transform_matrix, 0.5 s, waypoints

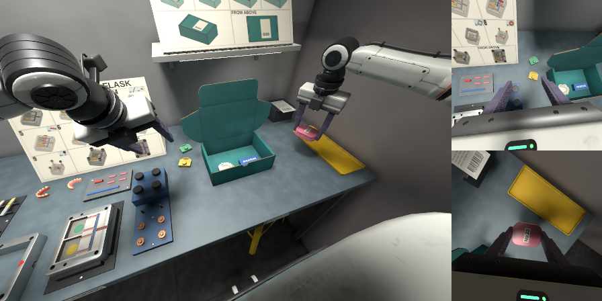R 453 -489 910, 6 -14 -99, -92 -39 0, 74. L 516 34 975, 48 -21 -85, -5 -98 21, 80. Base. Head -22 44. Camera 146 -31 1252, 67 -27 -69, -38 -93 0
right matrix: 0.389 -0.920 0.057 0.453 -0.910 -0.393 -0.135 -0.489 0.146 0.001 -0.989 0.910; gripper: 0.074
left matrix: 0.874 -0.052 0.483 0.516 0.055 -0.977 -0.206 0.034 0.482 0.207 -0.851 0.975; gripper: 0.080
base: 0.000 0.000 0.000
head: -0.389 0.766

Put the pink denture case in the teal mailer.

right matrix: 0.815 -0.568 0.113 0.484 -0.562 -0.823 -0.079 -0.369 0.138 0.001 -0.990 0.934; gripper: 0.068
left matrix: 0.875 -0.051 0.482 0.516 0.055 -0.977 -0.204 0.034 0.482 0.205 -0.852 0.975
